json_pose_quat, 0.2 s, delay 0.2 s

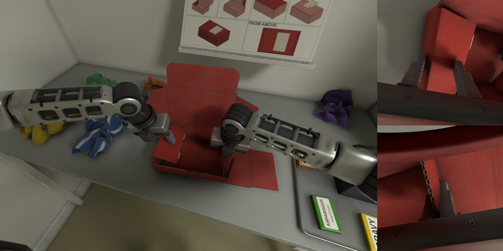R 445 -69 856, 16 -2 -99, -12 -99 1, 2. L 424 138 918, 19 -26 -95, -7 -97 25, 47. Base. Head 9 49. Camera 116 12 1358, 65 10 -75, 15 -99 0
{"right": {"position": [0.445, -0.069, 0.856], "rotation": [0.008, 0.995, -0.059, 0.080], "gripper": 0.002}, "left": {"position": [0.424, 0.138, 0.918], "rotation": [0.129, 0.986, -0.021, 0.099], "gripper": 0.047}, "base": [0.000, 0.000, 0.000], "head": [0.150, 0.850]}

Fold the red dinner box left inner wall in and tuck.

{"right": {"position": [0.445, -0.067, 0.851], "rotation": [0.006, 0.995, -0.055, 0.077], "gripper": 0.000}, "left": {"position": [0.415, 0.143, 0.914], "rotation": [0.100, 0.979, 0.136, 0.118], "gripper": 0.052}, "head": [0.150, 0.849]}
